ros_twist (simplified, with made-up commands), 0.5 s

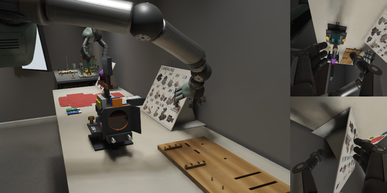R 732 -132 121, 27 69 -67, -82 53 21, 75, tips 0 -47 145, 23 45 147, 0 45 147, -23 45 146. L 432 172 336, -4 -41 -91, 100 -9 0, 56, tips 0 38 145, 23 -36 147, 0 -36 146, -23 -36 146. Base. Camera -4 -1038 406, 48 85 -21, 86 -50 -5

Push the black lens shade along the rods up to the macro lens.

right_twist: {linear: {x: 0.000, y: 0.007, z: -0.005}, angular: {x: 0.00, y: 0.00, z: -0.01}}
right_gripper: {position: 0.075}
right_thumb: {thumb_x: 0.000, thumb_y: 0.000, thumb_z: 0.000}
right_index: {index_x: 0.000, index_y: 0.000, index_z: 0.000}
right_middle: {middle_x: 0.000, middle_y: 0.000, middle_z: 0.000}
right_ring: {ring_x: 0.000, ring_y: 0.000, ring_z: 0.000}
left_twist: {linear: {x: 0.038, y: 0.268, z: -0.082}, angular: {x: -0.13, y: 0.00, z: 0.15}}
left_gripper: {position: 0.056}
left_thumb: {thumb_x: 0.000, thumb_y: 0.000, thumb_z: 0.000}
left_index: {index_x: 0.000, index_y: 0.000, index_z: 0.000}
left_middle: {middle_x: 0.000, middle_y: 0.000, middle_z: 0.000}
left_ring: {ring_x: 0.000, ring_y: 0.000, ring_z: 0.000}
cmd_vel: {linear: {x: 0.000, y: 0.000}, angular: {z: 0.000}}
